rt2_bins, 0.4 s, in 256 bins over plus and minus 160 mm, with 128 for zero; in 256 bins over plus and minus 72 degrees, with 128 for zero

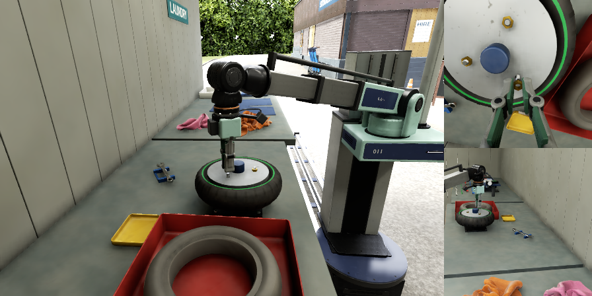R 522 -615 145, 0 0 -100, 92 40 0, 12. Base. Camera 1134 -547 429, -93 -13 -36, -12 99 -3

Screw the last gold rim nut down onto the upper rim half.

0 128 128 122 128 128 123 254 128 128 128
